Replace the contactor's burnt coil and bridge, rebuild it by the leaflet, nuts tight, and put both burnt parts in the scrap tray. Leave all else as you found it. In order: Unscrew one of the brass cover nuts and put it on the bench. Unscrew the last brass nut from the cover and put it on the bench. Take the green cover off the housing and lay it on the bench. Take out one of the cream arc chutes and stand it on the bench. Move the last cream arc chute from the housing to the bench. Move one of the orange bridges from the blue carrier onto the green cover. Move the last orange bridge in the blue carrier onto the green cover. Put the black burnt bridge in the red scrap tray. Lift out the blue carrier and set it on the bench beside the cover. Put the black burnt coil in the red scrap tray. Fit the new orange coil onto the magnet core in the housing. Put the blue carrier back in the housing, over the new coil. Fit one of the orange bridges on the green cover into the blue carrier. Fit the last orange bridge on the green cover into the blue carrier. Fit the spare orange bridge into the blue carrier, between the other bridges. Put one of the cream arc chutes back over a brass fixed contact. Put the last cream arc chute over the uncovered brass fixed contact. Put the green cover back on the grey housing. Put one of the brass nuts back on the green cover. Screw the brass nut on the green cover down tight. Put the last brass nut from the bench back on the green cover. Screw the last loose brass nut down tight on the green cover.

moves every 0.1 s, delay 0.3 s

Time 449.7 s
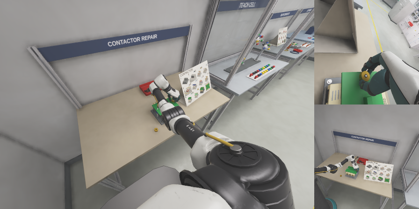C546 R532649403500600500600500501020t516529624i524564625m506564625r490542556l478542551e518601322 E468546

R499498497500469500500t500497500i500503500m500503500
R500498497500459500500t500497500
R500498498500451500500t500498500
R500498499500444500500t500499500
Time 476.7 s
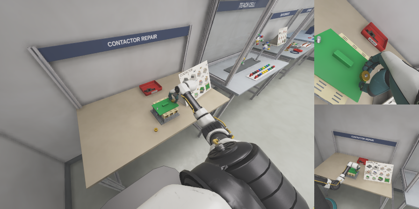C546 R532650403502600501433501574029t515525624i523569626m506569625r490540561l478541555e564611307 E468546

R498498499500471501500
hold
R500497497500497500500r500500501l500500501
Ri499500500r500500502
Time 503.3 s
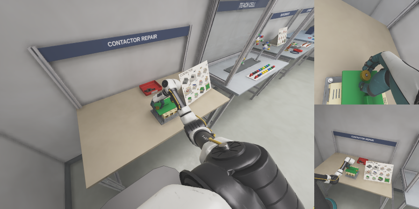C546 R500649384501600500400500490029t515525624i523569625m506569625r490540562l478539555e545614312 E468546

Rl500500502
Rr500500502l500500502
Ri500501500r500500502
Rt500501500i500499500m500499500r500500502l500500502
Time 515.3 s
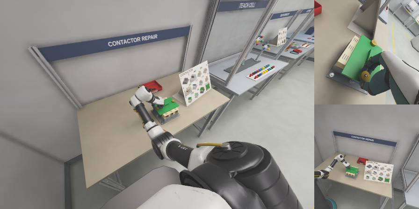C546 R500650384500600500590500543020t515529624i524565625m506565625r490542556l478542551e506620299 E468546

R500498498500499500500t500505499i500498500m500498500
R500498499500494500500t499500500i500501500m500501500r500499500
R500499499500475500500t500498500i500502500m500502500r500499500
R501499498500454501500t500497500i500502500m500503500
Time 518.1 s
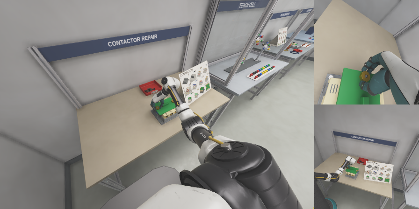C546 R500649384500600500402500482023t515528624i524565625m506566626r490540566l479539559e542611315 E468546

R500498497500556500500i499496499m500496499r500500497l501501497
R499499498501557500500t501506498i499494498m500495498r500500497
R499499498501557500500t501508498m500494498r500500497l500500498
R499499498500557500500r500500497l500500498
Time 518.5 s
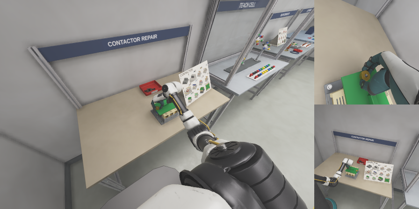C546 R500649384501600499405501533022t515530624i524566625m506567625r490540563l479539557e549617307 E468546

R499499498500558500500t501509498l500500498
R499498499500558499500r500501497l500501498
R499498499500559499500l500501498
R499499499499558499500
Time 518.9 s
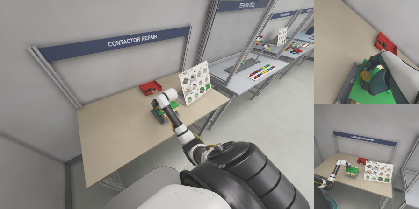C546 R500649383499600500456500590021t515530624i524566625m506566625r490540559l479540554e543627294 E468546

R499499499499558499500t500509497r499501499l500501499
R500499499499558499500
R500498499500558499500t499505499i499497500m500497499r499501499
R500498499500553499500t499506499r500502499
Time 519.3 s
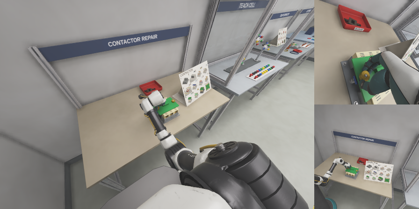C546 R500650384499600500534501594021t516530624i524566625m506566625r491541557l479541551e522629290 E468546

R500498498500533499500t499508498i499496499
R500498498500513499500t500510497m500496498
Rt500506498i500498499m500498499
R500498498500500500500t500507498i499497499m500497499
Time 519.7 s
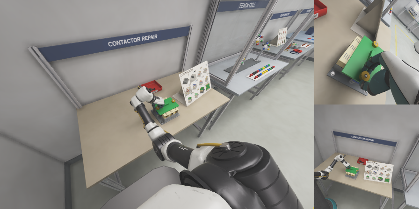C546 R500650384499600500589500546022t515529624i524565625m506565625r490543556l478542551e507621298 E468546

Rt500508498i499496499
R500498498t500504499i500498499m500498499
R500498498500498500500t500499500i501500500m500501500
R500498498500483500500t500498500i500502500m500502500
R500498498500461501500m500502500
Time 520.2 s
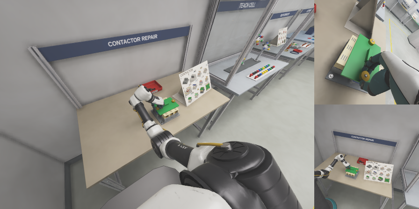C546 R500650384500600500591500541022t515529624i524566625m506566625r490543556l478542551e505619300 E468546

R501499498500446501500
R501498498501440500500
R500498499501439500500
R500498499501439500500
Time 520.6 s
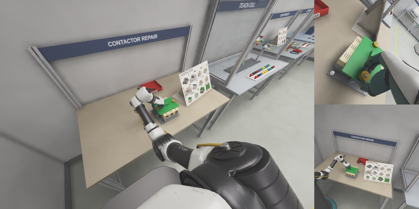C546 R500650383500600499579501561025t515527624i524567625m506567625r490543556l478542551e509622296 E468546

R499498499501440501500
R499498499500442501500
R499498499500442501500
R500498499500442501500
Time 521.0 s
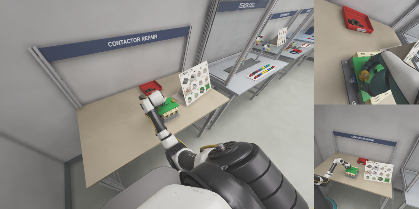C546 R500650384501600499508500600026t515527624i524568625m506568625r490543556l478542551e525630290 E468546

R500498499500442501500
R500498499500442501500
R499498499499442501500
R499497499499442501500
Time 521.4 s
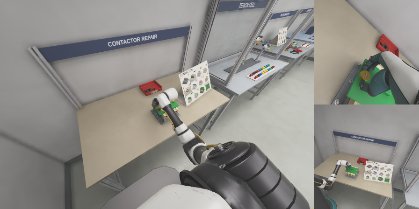C546 R500650384501600500435501576026t515527624i524568625m506568625r490543556l478542551e545626296 E468546

R499497499499448501500i500499500
R499497499500469501500
R499497498500488501500m500499500
Rt500499500r500499502l500499501
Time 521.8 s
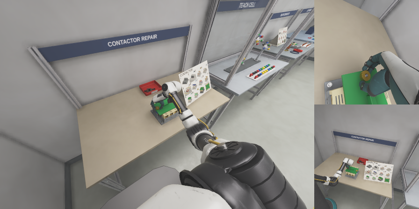C546 R500650384501600500400501506026t515527624i524568625m506568625r490543556l478542551e546615310 E468546

Rm500501500
Rt500500501i500500501m500498501r500498507l501498506
R499498500500501500500t500503501i500497501m500500501r500498509l501498508
R499498500500502500500t500504500i500496500
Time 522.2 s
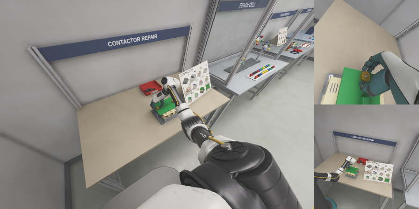C546 R500650383500600500402500478026t515527624i524567625m506568625r490543556l478541551e541611315 E469546

R500498499500507500500t500502499i500499499m500498499
R500498498500514500500t500505498i499498499m500496498r500500499l500501499
R500498498500528499500t500507498i499497499m500495498r500500497l501500497
R500499498500544499500l501500497
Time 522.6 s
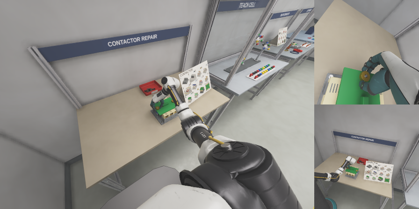C546 R500649384500600500402500480024t515528625i524566626m506568626r490540565l479539559e541611316 E468546

R500499497500554500500t501507499i499496499r500500497l501500497
R500499497501557500500i499495499m500496499r500500497
R499499498501557500500t502508498m499495499l500500498
R499499498500557500500t503509497i499494498m499493498r500500497l500500498
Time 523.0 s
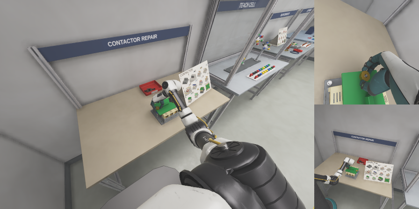C546 R500650384501600500401501516021t514530624i524566625m507566625r490540563l479539557e548616308 E468546

R499499499500558500500l500500498
R499499499500558499500m500494498r500501497l500501498
R499499498500558499500t501509498l500501498
R499499498500558499500
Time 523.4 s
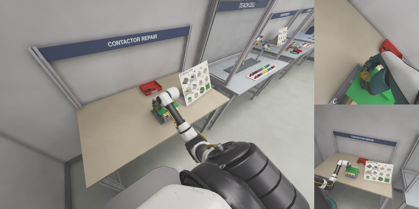C546 R500649384499600500441500581021t515530624i524566625m506566625r490540560l479539554e544626295 E468546

R499499499499557499500t500510498r499501499l500501499
R499499499499557499500
R499499499499558499500t500509498m500496499r500501499l500501499
R500499499499557499500t500508498i499495499m500497499r500501499
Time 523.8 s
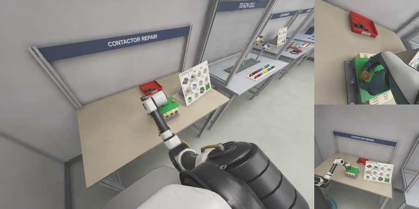C546 R500650384498600500517500598020t516530624i524566625m506565625r490541557l479540552e524630289 E468546

R500498498500541499500
R500498498500520499500t500510497r500501499
hold
Rm500496499
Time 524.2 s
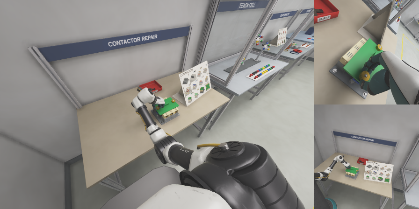C546 R500650384499600500582501557021t515530624i524565625m506565625r490542556l478542551e508622297 E468546

R501498498500500500500
Rt500507498i499497499m500497499
R500498498500498500500t500502500i500499500m500499500
R500498498500491500500t500499500i500502500m500502500
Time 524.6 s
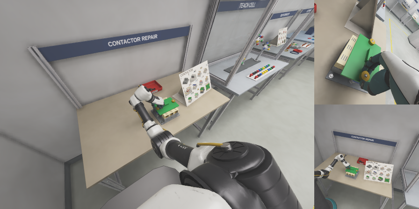C546 R500650384500600500591500541021t515530624i524565625m506565625r490543556l478542551e506619299 E468546

R500499498500471500500t500498500i500503500m500503500
R501499498500451500500
R501498498501441500500
R500498498501440500500
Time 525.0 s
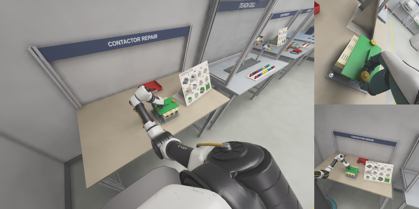C546 R500650383500600500588500548023t515528624i524567625m506566625r490543556l478542551e506619299 E468546

R500498499501439501500t500499500r500499501l500500501
R499498500500439501500i500499500
R499498499500440501500r500500501
R499498499501441501500
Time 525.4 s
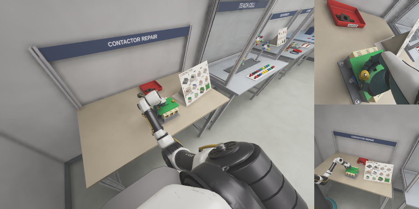C546 R500650384501600500528500596026t515527624i524569625m506568625r490543556l478542551e518628290 E468546

R499498499501442501500i500499500
R499498499500442501500
R499498499499442501500
R500498499499443501500
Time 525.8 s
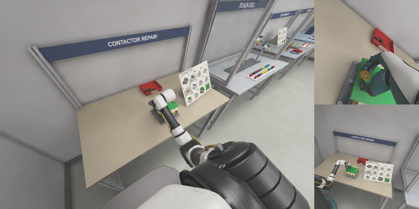C546 R500650384501600500449500586027t515526624i524568625m506568625r490542557l478542552e539628293 E468546

R500498499500442501500i500499500
R499497499500444501500
R499497499499460501500
R499497498499481501500
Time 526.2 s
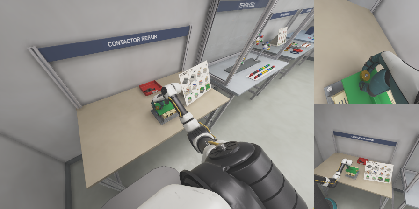C546 R500650384501600500403501524027t515526624i524568625m506568625r490542557l478542552e549619305 E468546

Rr500499502l500499501
R500497498
Rt500499500i500501500m500501500r500498503l500500501
R499498499500501500500t500504500i500496500m500498500r500499508l501498507
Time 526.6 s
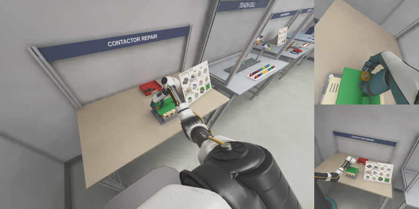C546 R500650383500600500402500478027t515526624i524567625m506568625r490542557l478542552e541611315 E469546

R499498499500502500500m501500500
R499499499500505500500m500501500
R500498499501511500500i499500500m500499500r500500501
R500498499501522500500t500505498i499499499m500496499r500500497l500501498
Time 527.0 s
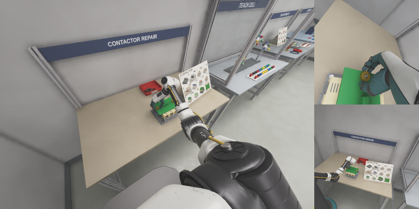C546 R500649383500600500402500479024t516528624i524566625m506568625r490540563l478539556e541611316 E468546

R500499498500538499500m500496499l501500497
R500499498500550500500t500507499i500495499m500495499r500500497l501501497
R500499497500556500500t501507499i500494499r500500497l501501498
R499499498500557500500t502508499m500495499l500500498
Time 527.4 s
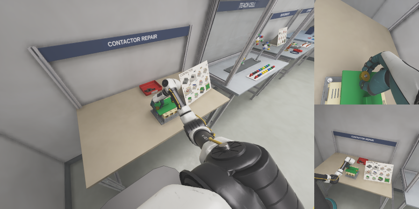C546 R500649384500600500400500500022t515529624i523566625m507567625r490540564l478539558e545614313 E468546

R499499498500558500500t502509498i499493499m499494498r500500497l500500498
R499499498500558500500t503510497i498493498m499493497r500500497l500500498
R499499498500558499500l500501498
R499499499500558499500m500494498r499501497l500501498
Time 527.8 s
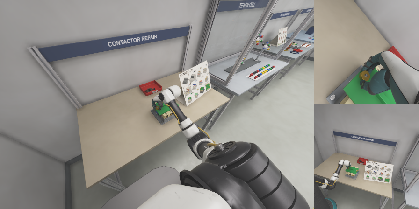C546 R500649384500600499428500569021t515530624i525565625m507567625r491540561l479540555e548623300 E468546

R499499499500558499500i499492498l500501498
R499499499500558499500
R499499499499558499500
R499499499499557499500t500511497i498493498m500496499r500502499l500501499
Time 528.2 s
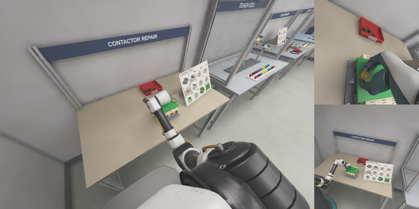C546 R500650384499600500499500600020t516530624i524565625m506565625r490541558l479541552e531630290 E468546

R500499499499557499500
R500498499500549499500
R500498498500529499500
Rt501509498i499495499m500497499
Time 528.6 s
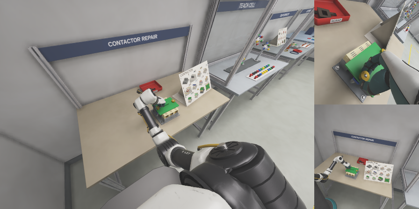C546 R500650384499600500571501570020t516530624i524565625m506565625r490542556l478542551e512625293 E468546

Rt501507498i499496499m500498499
Rt501508498i499495499m500497499
hold
R500499498500499500500t500504499i500498499m500499499
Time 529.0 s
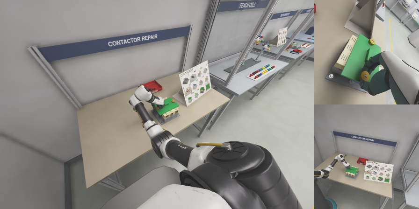C546 R500650383500600500591500541021t515529624i524565625m506565625r490543556l478542551e506619299 E468546

R500499498500496500500t500499500i500501500m500501500
R500499498500479500500t500497500i500503500m500503500
R500499498500458500500i500503500m500503500
R501498498500444500500
R501498498500439500500i500501500
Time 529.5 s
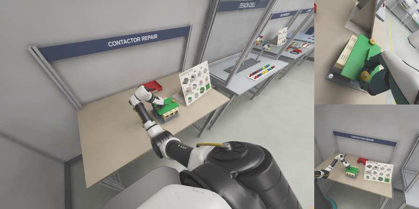C546 R500650383500600500591500542022t516529624i524566625m506566625r490543556l478542551e506619299 E468546

R500498499501439501500
R499498500501439501500t500499500
R499498499501441501500
R499498499501442501500
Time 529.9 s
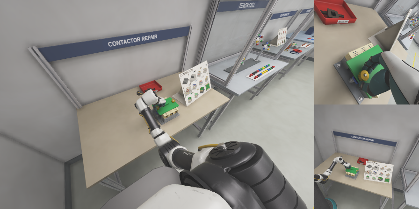C546 R500650383500600499545501589027t516526624i524569625m506569625r490543556l478542551e516627291 E468546

R499498499500441501500
R499498499500441501500
R499498499500442501500
R500498499500443501500
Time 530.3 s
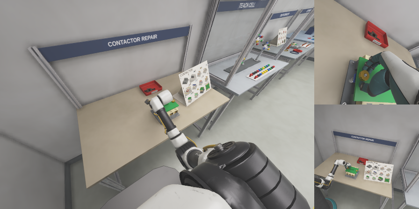C546 R500650384501600500466500594028t516526624i524569625m506569625r490543556l478542551e537629292 E468546

R499498499499443501500
R499498500499443501500
R498497499500452501500
R498497499500472501500t499500500
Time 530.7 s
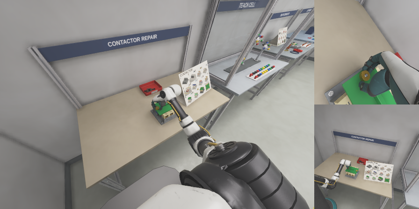C546 R500650384501600501409501541028t516525624i524569625m506569625r490543556l478542551e549620304 E468546

R499497498r500499502l500499501
Rr500500503
Rt500499500r500500503l501497503
Rt500503500i500496500m500496500r500498508l501498508
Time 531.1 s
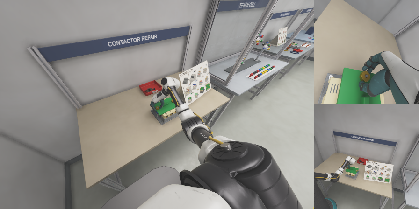C546 R500650383500600500402500479028t516526624i524569625m506569625r490543556l478542551e541611315 E468546

R499498499500501500500
R499498499500503500500i500495500m500499500
R500498499500508500500t499500500i499500500
R501498499500516500500t500505499i499498499m500498499
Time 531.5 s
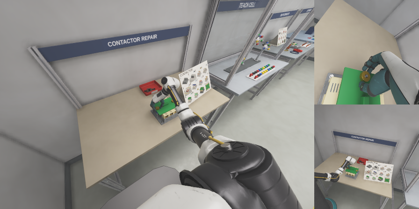C546 R500649384500600500402500479027t515526624i524568625m506568625r490542561l479539555e541611316 E468546

R501499498500531500500t501510498i499496499m500495499r500500497l500500497
R500499498500546500500t501511497i499494498m500494498l501500497
R500499498500555500500r500500497
R499499498500557500500t501509498i499492498m500493498r500500497l501501498
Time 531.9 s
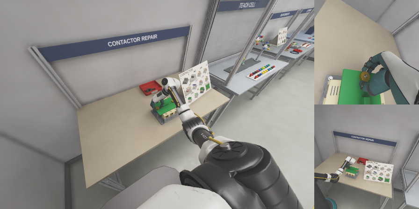C546 R500649384500600500401500490024t515528624i523566625m506567625r490540566l479539559e544613314 E468546

R499499498501558500500l501501498
R499499498501558500500t502509498r500500497l500500498
R500499498500558499500r500501497l500500498
R500499498499558499500
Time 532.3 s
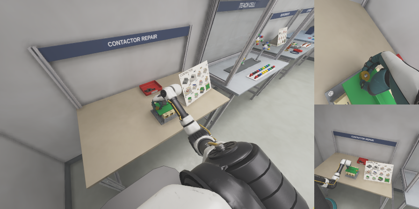C546 R500650384500600499417500555021t515530623i524566625m506567625r490540562l479539556e549622301 E468546

R500499498499557499500i499493498r500501498l500501498
R500499498500557499500
R499499498500558498500r500501498l500501498
R499499499499558499500
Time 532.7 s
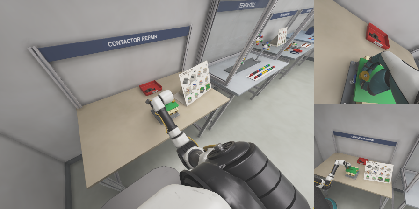C546 R500649384499600500482500598020t516530624i524565625m506566625r490541559l479540553e533630290 E468546

R499499499499558499500
R500499499500555499500r499501499l500501500
R500498498500538499500
hold
